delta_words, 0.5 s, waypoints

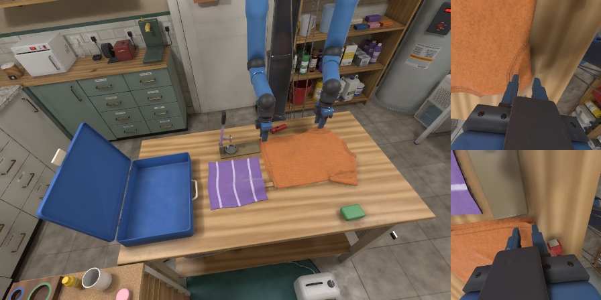R 134 792 761, -1 100 0, -14 0 99, 26. L 438 788 831, 0 100 0, -13 0 99, 31. Base. Camera 837, -6 75 65, 100 8 0

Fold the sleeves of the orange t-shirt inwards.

R right 4 down 28 away 6 tipaway 0 L right 5 down 28 near 7 B500500500
